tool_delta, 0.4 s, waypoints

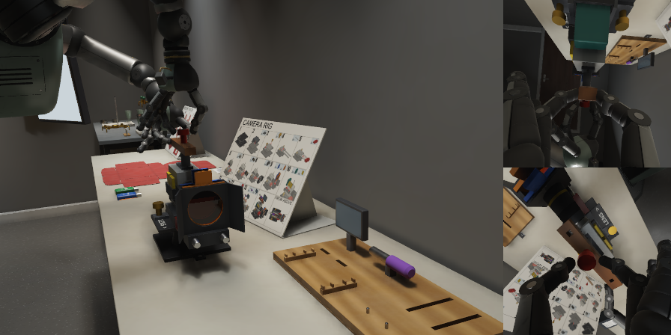R -167 128 1068, 0 100 0, -97 0 23, 33, tips 0 -26 145, 23 96 134, 0 25 146, -23 98 133. L -205 169 1170, 31 46 -83, 94 0 35, 19, tips 0 20 144, 23 -89 140, 0 -17 145, -23 -79 145. Base. Camera 406, -1 21 98, 100 5 0

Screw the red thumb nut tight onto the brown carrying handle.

R500500500500500403501t500500500i500508494m500500500r500506495 L500500500499501500485t500468482i500500500m500546468r500499500 B500500500
